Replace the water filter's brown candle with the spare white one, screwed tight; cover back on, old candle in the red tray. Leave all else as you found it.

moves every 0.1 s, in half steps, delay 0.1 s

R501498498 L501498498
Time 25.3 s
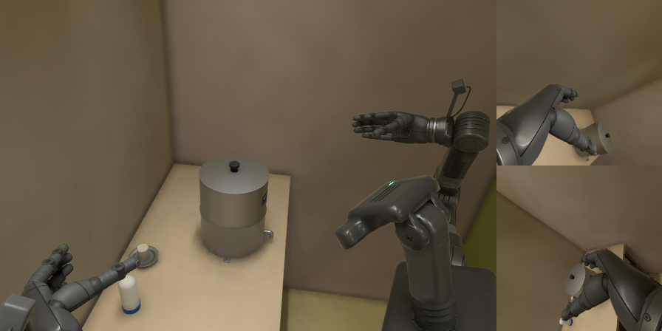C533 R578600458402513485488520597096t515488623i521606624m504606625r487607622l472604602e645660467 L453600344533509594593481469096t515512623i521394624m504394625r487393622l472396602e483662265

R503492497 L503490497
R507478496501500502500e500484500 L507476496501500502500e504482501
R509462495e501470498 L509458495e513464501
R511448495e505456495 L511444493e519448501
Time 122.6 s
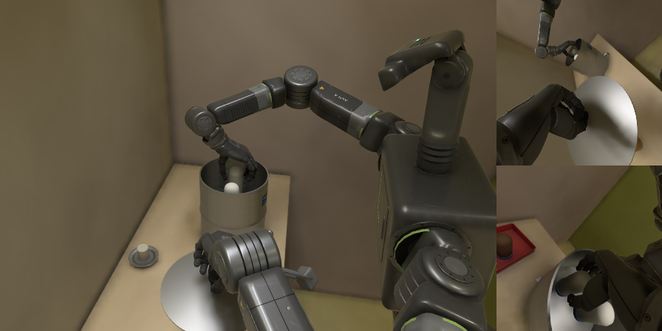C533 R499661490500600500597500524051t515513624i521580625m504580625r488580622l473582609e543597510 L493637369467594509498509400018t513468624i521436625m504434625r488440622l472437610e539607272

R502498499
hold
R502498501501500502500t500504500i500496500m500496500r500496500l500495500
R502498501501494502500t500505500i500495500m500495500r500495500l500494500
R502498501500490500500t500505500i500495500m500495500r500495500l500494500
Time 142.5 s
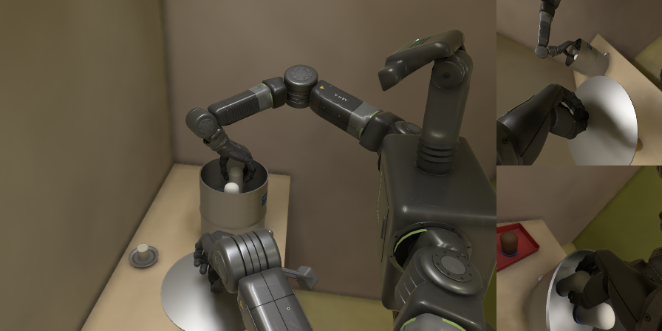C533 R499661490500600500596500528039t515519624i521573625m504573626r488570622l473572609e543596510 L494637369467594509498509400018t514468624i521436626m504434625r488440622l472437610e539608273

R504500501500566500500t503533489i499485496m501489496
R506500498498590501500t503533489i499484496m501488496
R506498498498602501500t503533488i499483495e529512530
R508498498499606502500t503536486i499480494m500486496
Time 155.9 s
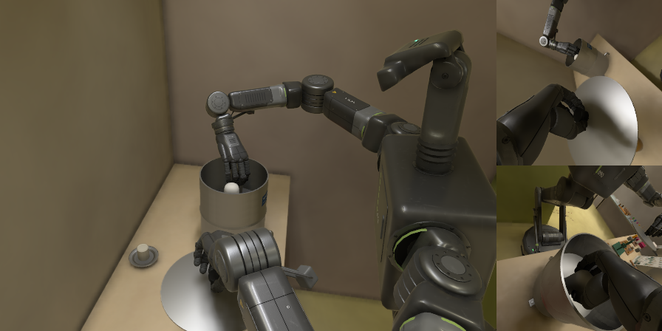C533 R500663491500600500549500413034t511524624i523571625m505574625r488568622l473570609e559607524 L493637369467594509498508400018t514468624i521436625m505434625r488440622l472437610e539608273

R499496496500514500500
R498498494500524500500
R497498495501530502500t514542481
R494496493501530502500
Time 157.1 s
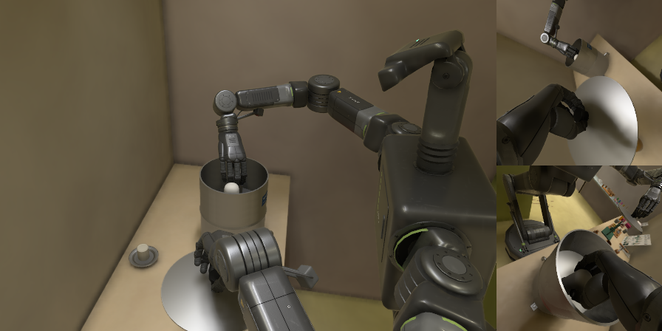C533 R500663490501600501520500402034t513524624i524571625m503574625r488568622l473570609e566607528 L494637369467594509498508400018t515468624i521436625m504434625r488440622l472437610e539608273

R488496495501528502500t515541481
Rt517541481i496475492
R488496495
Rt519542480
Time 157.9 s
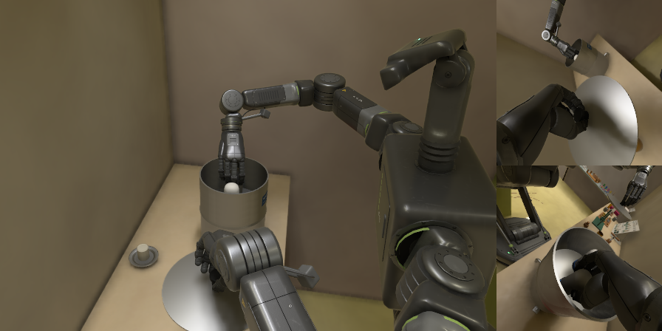C533 R499662490500600500503500400034t514524624i524573626m503572625r488568622l473570609e569607529 L494637369467594509498508400018t515468624i521436625m504434625r488440622l472437610e539607272

R495498497500536500500
R495498497501530502500i495472490m501488496
Rm501492497
hold
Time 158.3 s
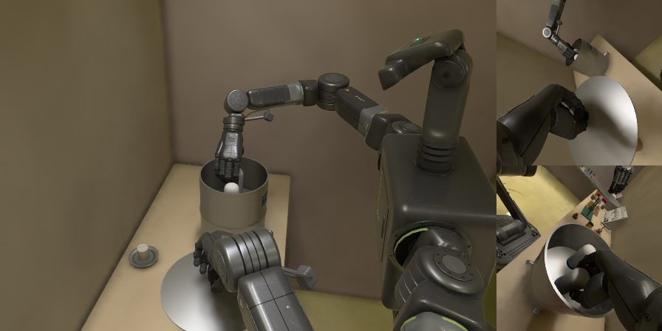C533 R498663490499600500487500401032t516524624i520574625m504568624r488568622l473570609e572607531 L493637369467594509498508400018t514468624i521436625m504434625r488440622l472437610e539607272

hold
R505496497500504500500t512533487i499479494m500495498
Rt504512498i500493499m500498500
Rt500499500i501500500m500501500l500501500
Ri500501500m500501500r500502500l500502500
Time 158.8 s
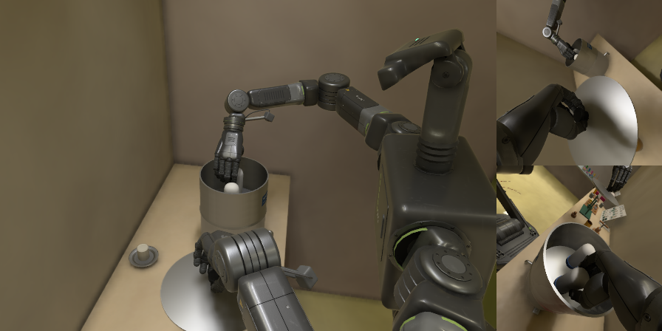C533 R498662490499600500486500401034t515523624i520574625m503569624r488568622l473570609e573607531 L493637369467594509498508400018t514468624i521436625m504434625r488440622l472437610e539607272

R504498499t501499500i500502500m500502500r500503500l500503500
Rt502499500i500502500m500502500r500503500l500503500
Rt502495499i500505500m500506500r500507500l500506500
Rt501490500i500508500m500510501r500510500l500508500
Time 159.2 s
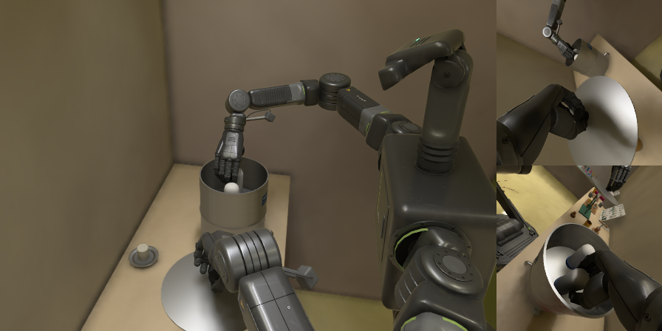C533 R498662490499600500485500401040t515520624i520577625m503571624r488571622l473574609e573607531 L494637369467594509498508400018t514468624i521436625m504434625r488440622l472437610e539607272

Rt500493500i501505500m501508501l500507500
Rt499497501i501501500m501504501
R502496499t499501500i501497500 L502496501t500490497
R502488499500504500500 L502496508500502500500
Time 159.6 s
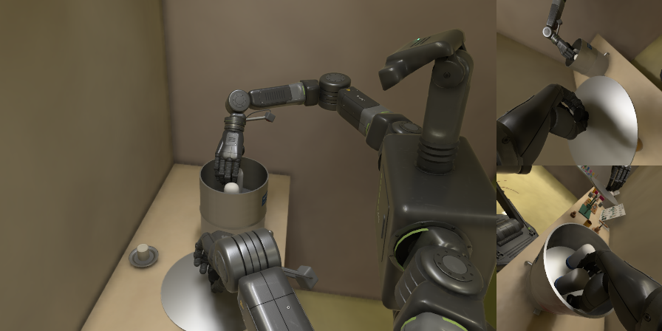C533 R498662490500600500485500401054t515512625i521582626m504580625r488580622l473582609e573607531 L493637369467594509498508400018t514468624i521436625m504434625r488440622l472437610e539607273

R502476499500510500500 L503496518500504500500
R502454499500518500500 L504496538500508500500
R502434499500524500500e524472506 L506496559500510500500
R502418499500532500500 L505496581500514500500
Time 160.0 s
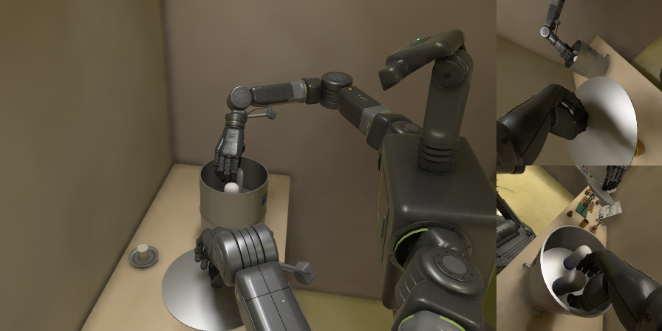C533 R498656490500600500476500403052t515513624i521580626m504580625r488581622l473582609e576604532 L494637375468594510494508401018t513469624i521436625m504434625r488440622l472437610e532606277

R503414503501534502500 L507496595500516500500
R505418509501536504500 L506496608500518500500e412482580
R507428519502536506500 L506494614501518502500e414482589
R510446530500536508500 L509494616501520502500e421484598
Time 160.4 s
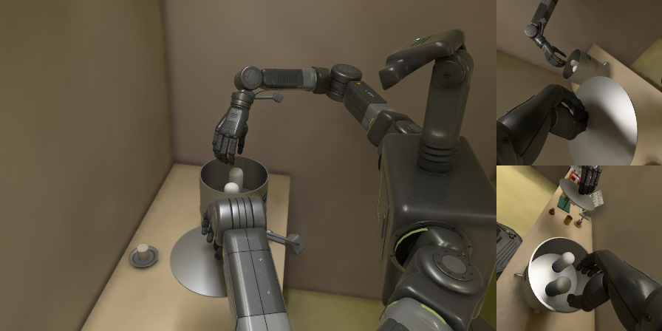C533 R498640491498600501454500411052t515513624i521580626m504580625r488581622l473582609e583600533 L494637395470594513483508402018t513469624i521436625m504434625r488440622l472437610e514603292

R513458540501534512500 L509496616502520501500e429488606
R513468546504534514500 L509496616502520499500e438490608
R514474550504534515500 L506494614500520500500e447492610
R514478552504534515500 L506494612501520502500e456496613
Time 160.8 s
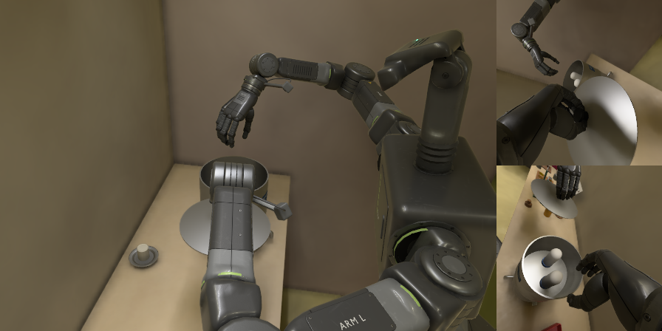C533 R500632500491599504434497425052t515513624i521580626m504580625r488581622l473582609e594601535 L496636419472594517469508405018t513469624i521436625m504434625r488440622l472437610e501601314

R514478552504534515500 L506496614501520502500e465500615
R514478550504534515500 L506496614502520499500e474502617
R514478550506532515500 L506494612502520499500t503490498m501502500e482504619
R514480550506532515500 L506496612502520499500e491508619
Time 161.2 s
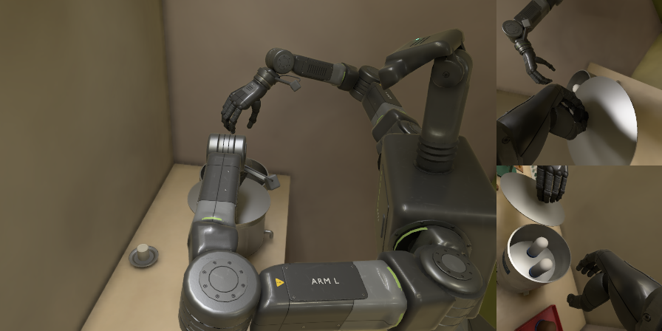C533 R503628511481598510418490443052t515513624i521580626m504580625r488581622l473582609e604604536 L497636443475595521456508410018t513469624i521436625m504434625r488440622l472437610e496601338

R511478549504532515500 L506494612502520501500e499510620
R510482537504526514500 L505496609501518502500e509510618
R509486525503518510500 L507500602501516502500e516512614
R505490509 L506508583502512501500e518512597
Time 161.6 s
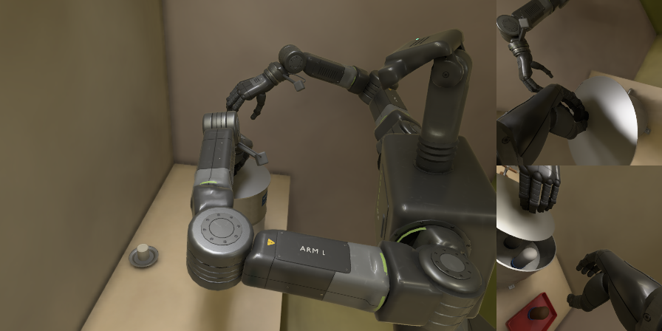C533 R504625521475595517410483460052t515513624i521580626m504580625r488581622l473582609e610606535 L498636466477595523444507417018t514469624i521436625m505434626r488440622l472437610e497603362

L507516562502508499500e517506570
R499498496502500499500 L504518538e513496542
L504510522e509492527
L502502506e505494511
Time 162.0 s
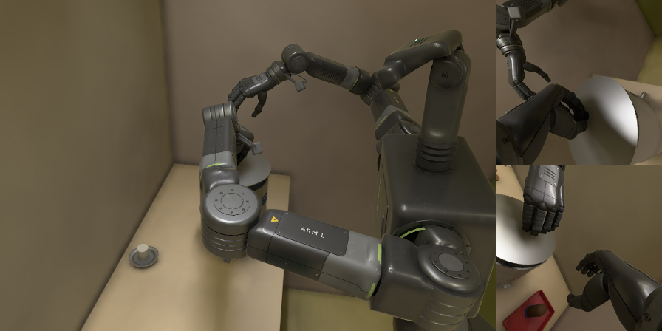C533 R504625522474595518409482462052t515513624i521580626m504580625r488581622l473582609e610607535 L499640479479595525440508420018t514469624i521436625m505434626r488440622l472437610e500603372

R503498497
hold
L501498498
hold
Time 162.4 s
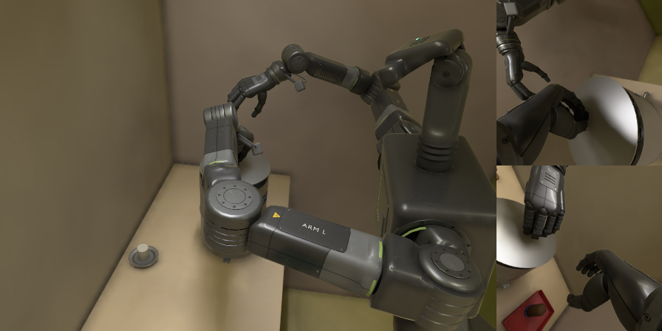C533 R504625522474595518409482462052t515513624i521580626m504580625r488581622l473582609e610606535 L499640479479594525441508420018t514469624i521436625m505434626r488440622l472437610e500603373

hold
hold
R501496496 L503496495
R500496494 L502496493
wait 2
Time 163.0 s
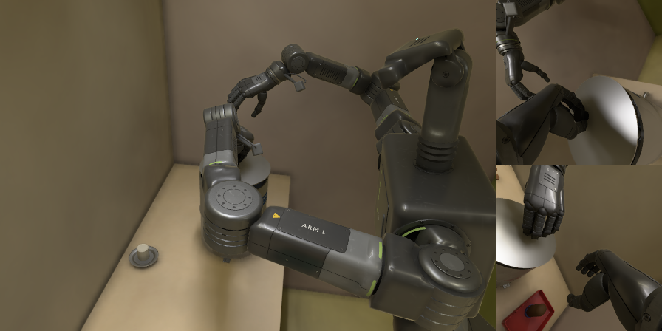C533 R504625522474595518409482462052t515513624i521580626m504580625r488581622l473582609e610606535 L499640479479594525441508420018t514469624i521436625m505434626r488440622l472437610e500603372

hold
L500504500501500502500
L500512500
L500520500501500502500
